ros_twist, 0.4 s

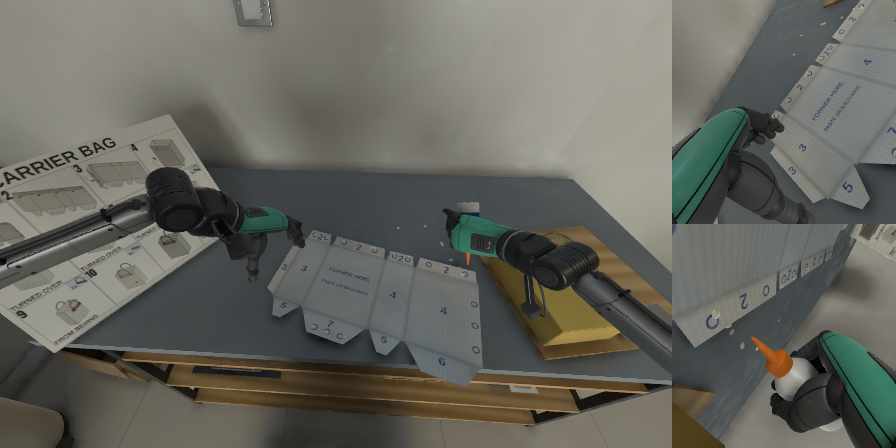R 577 -295 81, 87 -31 -38, 24 94 -23, 0, tips 15 35 122, 21 51 124, 4 48 122, -12 53 120, -27 88 110. L 472 111 104, -2 -1 -100, -74 67 1, 96, tips 15 10 124, 21 -104 125, 4 -104 125, -13 -103 122, -27 -100 105. Base. Head 0 34. Camera 169 0 495, 71 0 -70, 0 -100 0

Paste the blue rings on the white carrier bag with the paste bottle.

right_twist: {linear: {x: 0.000, y: 0.000, z: 0.000}, angular: {x: 0.00, y: 0.00, z: 0.00}}
right_gripper: {position: 0.000}
right_thumb: {thumb_x: 0.000, thumb_y: 0.000, thumb_z: 0.000}
right_index: {index_x: 0.000, index_y: 0.000, index_z: 0.000}
right_middle: {middle_x: 0.000, middle_y: 0.000, middle_z: 0.000}
right_ring: {ring_x: 0.000, ring_y: 0.000, ring_z: 0.000}
right_little: {little_x: 0.000, little_y: 0.000, little_z: 0.000}
left_twist: {linear: {x: 0.008, y: -0.244, z: -0.039}, angular: {x: 0.01, y: -0.03, z: -0.25}}
left_gripper: {position: 0.096}
left_thumb: {thumb_x: 0.000, thumb_y: 0.000, thumb_z: 0.000}
left_index: {index_x: 0.000, index_y: 0.000, index_z: 0.000}
left_middle: {middle_x: 0.000, middle_y: 0.001, middle_z: 0.003}
left_ring: {ring_x: 0.000, ring_y: 0.000, ring_z: 0.000}
left_little: {little_x: 0.000, little_y: -0.003, little_z: 0.000}
cmd_vel: {linear: {x: 0.000, y: 0.000}, angular: {z: 0.000}}
head: {pan: 0.00, tilt: 0.00}
